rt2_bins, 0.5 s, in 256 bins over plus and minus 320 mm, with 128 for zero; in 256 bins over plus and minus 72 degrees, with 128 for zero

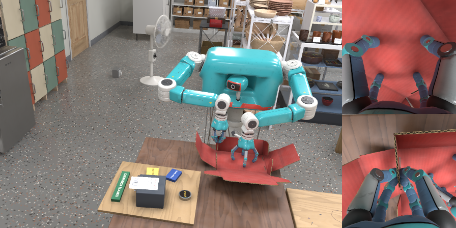R 405 -99 79, -1 -1 -100, 72 69 -1, 3, tips 0 -8 123, 7 0 123, 0 8 123, -8 0 122. L 453 36 15, 1 0 -100, -100 0 -1, 90, tips 0 52 123, 48 0 123, 0 -52 123, -48 0 123. Base. Camera 1880 -166 940, -89 -11 -45, -14 99 4

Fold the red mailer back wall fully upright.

0 137 128 119 128 128 128 255 128 128 128 128 128 128 128 128 128 128 128 128 129 134 139 127 125 126 110 128 124 128 125 128 127 128 133 128 132 128 127 128 128 128
